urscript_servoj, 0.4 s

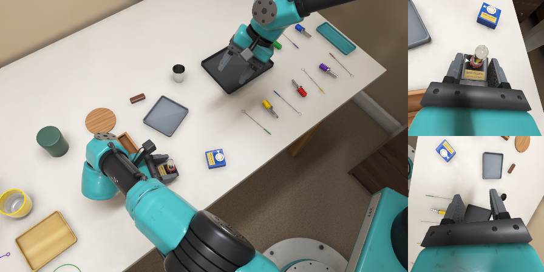R joints -3 30 98 13 37 67, 645 -221 218, 25 46 -85, 92 15 36, 52. L joints -5 73 53 31 86 56, 691 30 24, -49 -70 -53, -82 57 1, 50. Camera 481 272 872, 18 -41 -90, -86 -51 5
servoj([-0.0467, 0.5245, 1.7186, 0.2243, 0.6461, 1.1675]) # right
rq_move(115) # right
servoj([-0.0922, 1.2702, 0.9326, 0.5448, 1.4926, 0.9693]) # left
rq_move(120) # left

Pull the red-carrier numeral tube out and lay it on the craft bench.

servoj([-0.0045, 0.6043, 1.6063, 0.5843, 0.7740, 1.0320]) # right
servoj([-0.1155, 1.1690, 0.9878, 0.6045, 1.4394, 1.0637]) # left
rq_move(147) # left
